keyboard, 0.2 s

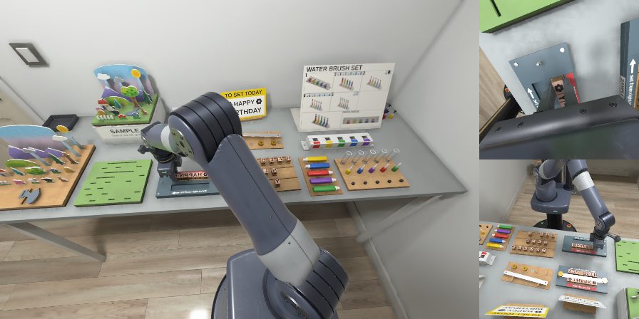R -254 646 429, 0 100 0, -7 0 100, 19. Base. Camera 685, 0 78 62, 100 0 0

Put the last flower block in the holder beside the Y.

> f1 w1 z15
